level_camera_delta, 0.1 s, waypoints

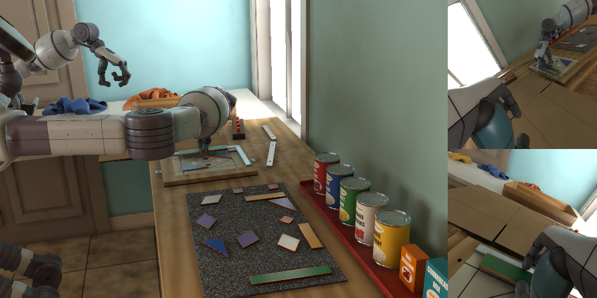R -115 608 1611, -18 98 3, -17 -6 98, 12, tips 25 35 134, 26 78 135, 9 56 78. L -467 419 1894, -3 98 -17, -99 0 17, 19, tips 25 -31 133, 25 -86 135, 9 -54 93. Camera 641, -2 35 94, 100 6 0

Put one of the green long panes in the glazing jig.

R501506500510501502488t501513495i502488495m500500500 L500500500500502499501i500500500m499500499
